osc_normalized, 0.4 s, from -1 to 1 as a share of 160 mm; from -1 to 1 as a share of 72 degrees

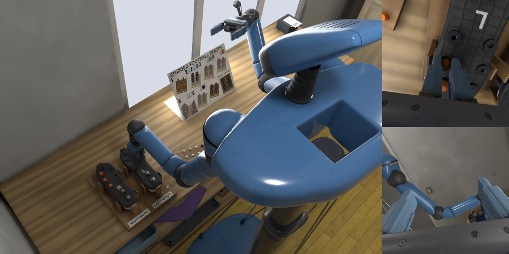R 565 -167 1445, -26 96 13, 93 29 -24, 94. L 535 298 931, 0 1 -100, -15 99 1, 15. Base. Camera -356 683 2388, 49 -38 -79, -57 -82 4

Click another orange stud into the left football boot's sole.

[0.000, 0.000, 0.000, 0.000, 0.000, 0.000, -1.00, -0.001, 0.008, -0.051, 0.014, 0.000, 0.006, 1.00, 0.000, 0.000, 0.000]
